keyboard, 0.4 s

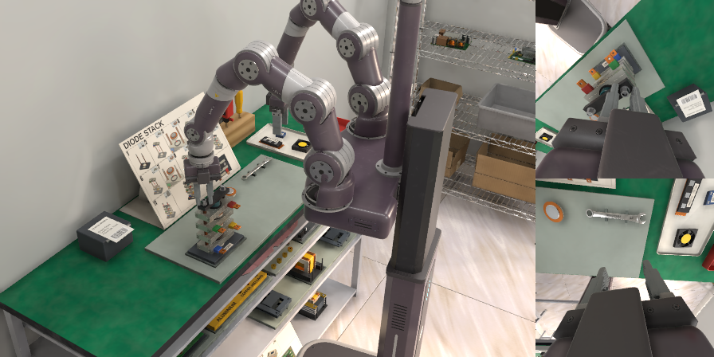R 40 1121 2017, 0 100 1, 30 -1 95, 63. L -180 1109 1578, 0 100 0, -98 0 -18, 23. Base. Camera 1324, 0 55 83, 100 0 0

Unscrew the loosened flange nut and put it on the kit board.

L> e48
